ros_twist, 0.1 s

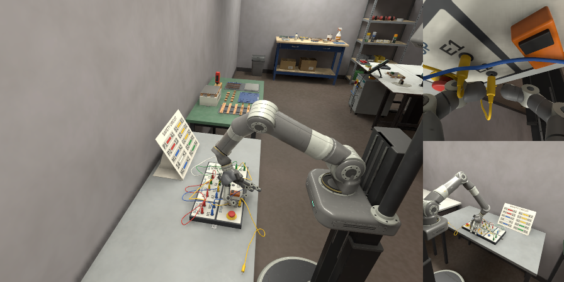R 453 -82 915, -41 41 -82, -69 -72 -1, 18, tips 0 -22 158, 30 125 157, 0 20 160, -30 125 157. Base. Camera 492 886 1844, 10 -85 -51, -99 -13 2

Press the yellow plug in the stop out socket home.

twist: {linear: {x: -0.005, y: 0.007, z: 0.019}, angular: {x: -0.47, y: -0.50, z: 0.00}}
gripper: {position: 0.017}
thumb: {thumb_x: 0.000, thumb_y: 0.000, thumb_z: 0.000}
index: {index_x: 0.000, index_y: 0.000, index_z: 0.000}
middle: {middle_x: 0.000, middle_y: 0.000, middle_z: 0.000}
ring: {ring_x: 0.000, ring_y: 0.000, ring_z: 0.000}
cmd_vel: {linear: {x: 0.000, y: 0.000}, angular: {z: 0.00}}
